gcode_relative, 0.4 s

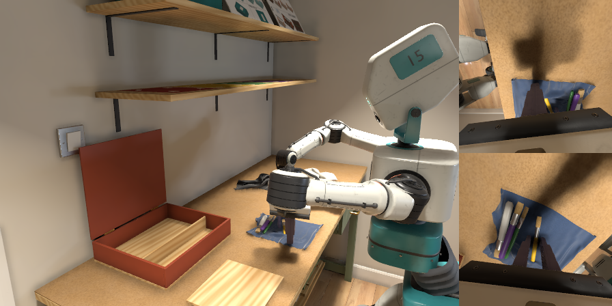R 443 3 16, -4 8 -100, -91 -41 0, 25. L 381 106 19, 6 -27 -96, 98 22 0, 0. Base. Camera 30 1109 596, 49 -83 -25, -86 -51 -1

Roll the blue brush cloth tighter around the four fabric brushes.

T1 G91 G1 X0.0 Y0.0 Z0.0 A0.0 B0.0 C0.0 S26.3
T2 G91 G1 X0.2 Y-0.7 Z-1.7 A0.0 B0.0 C0.0 S0.3
